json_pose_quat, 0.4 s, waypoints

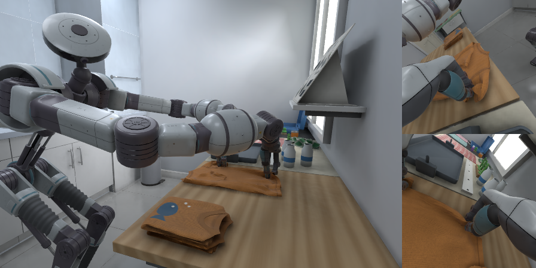R 959 41 22, 1 2 -100, 43 90 2, 0, tips 19 47 153, 31 63 155, 3 61 154. L 758 142 21, 0 -1 -100, 13 99 -1, 0, tips 21 -47 154, 31 -63 155, 6 -61 154. Base. Camera 816 -886 358, -15 97 -19, 99 15 1
{"right": {"position": [0.959, 0.041, 0.022], "rotation": [0.003, 0.223, 0.975, 0.010], "gripper": 0.000, "thumb": [0.019, 0.047, 0.153], "index": [0.031, 0.063, 0.155], "middle": [0.003, 0.061, 0.154]}, "left": {"position": [0.758, 0.142, 0.021], "rotation": [0.002, 0.066, 0.998, -0.007], "gripper": 0.000, "thumb": [0.021, -0.047, 0.154], "index": [0.031, -0.063, 0.155], "middle": [0.006, -0.061, 0.154]}, "base": [0.000, 0.000, 0.000]}

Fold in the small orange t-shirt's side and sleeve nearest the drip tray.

{"right": {"position": [0.960, 0.041, 0.024], "rotation": [0.007, 0.220, 0.975, 0.028], "thumb": [0.025, 0.081, 0.138], "index": [0.028, 0.040, 0.144], "middle": [0.007, 0.050, 0.148]}, "left": {"position": [0.758, 0.135, 0.033], "rotation": [0.001, 0.066, 0.998, 0.005], "thumb": [0.026, -0.085, 0.137], "index": [0.028, -0.038, 0.143], "middle": [0.007, -0.051, 0.148]}}
